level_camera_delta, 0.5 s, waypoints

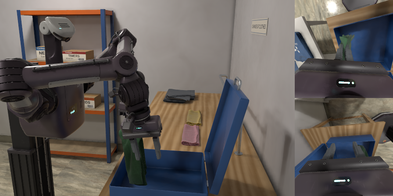R 2 382 752, 20 98 10, -96 17 21, 54. L -71 400 963, -10 98 -19, 44 21 87, 7. Base. Camera 674, 0 26 97, 100 0 0

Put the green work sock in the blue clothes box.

R500500500 L495558473497500501497 B500500500
